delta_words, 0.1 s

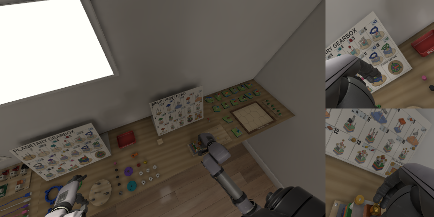R 253 778 217, 1 100 -1, -3 1 100, 21, tips 15 29 124, 22 65 125, 5 64 125, -12 42 59, -27 38 54. L -380 690 -34, 0 100 0, 47 0 -88, 96, tips 15 12 123, 26 -105 124, 5 -106 125, -16 -106 122, -40 -102 103. Base. Head -28 58. Camera 910, 0 85 53, 100 0 0

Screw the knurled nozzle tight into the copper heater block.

R up 1 ccw 30 tipleft 1 open 1t500500500i500499500m500501500r500499505l500500504 L right 0 tipaway 0 B500500500
